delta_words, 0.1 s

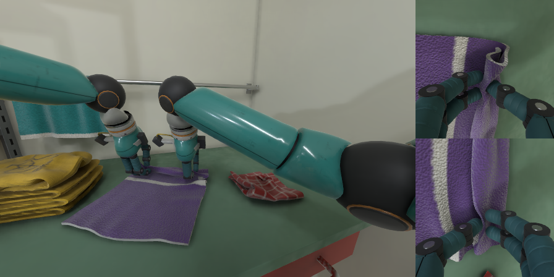R -48 194 385, 2 88 48, 5 -48 88, 3, tips 0 -11 145, 12 9 147, -12 8 147. L -192 189 399, 4 88 47, 6 -47 88, 3, tips 0 11 145, 12 -10 147, -12 -10 147. Base. Head -14 14. Camera 1086, 0 24 97, 100 0 0

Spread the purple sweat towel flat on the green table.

R left 1 down 1 near 3 tipnear 6 tipleft 1 open 45t500476500i500521500m500523499 L near 3 tipnear 6 open 43t500525500i500480499m500479500
